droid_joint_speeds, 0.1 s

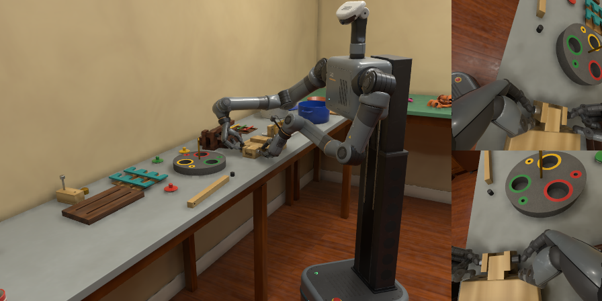R joints 24 47 -14 80 78 -101 12, 487 -334 47, -74 31 -60, 68 31 -67, 5, tips 17 31 123, 25 61 125, 6 44 75, -13 40 67. L joints 16 0 -72 98 -10 -76 172, 395 -231 42, 34 -83 -44, -34 -55 77, 3, tips 17 -32 123, 25 -58 124, 6 -44 75, -13 -40 66. Torso joints 748. Base. Camera 994 1696 712, -20 -93 -31, -97 22 -4

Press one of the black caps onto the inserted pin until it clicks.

[0.01, 0.01, 0.01, -0.03, 0.01, -0.01, -0.03, 0.97, 0.000, 0.000, 0.000, 0.000, 0.000, 0.000, 0.000, 0.000, 0.000, 0.000, 0.000, 0.000, 0.00, 0.00, 0.00, 0.00, 0.00, 0.00, 0.00, 0.90, 0.000, 0.000, 0.000, 0.001, -0.016, -0.001, 0.000, 0.000, 0.000, 0.000, 0.000, 0.000, -0.001, 0.000, 0.000, 0.00]
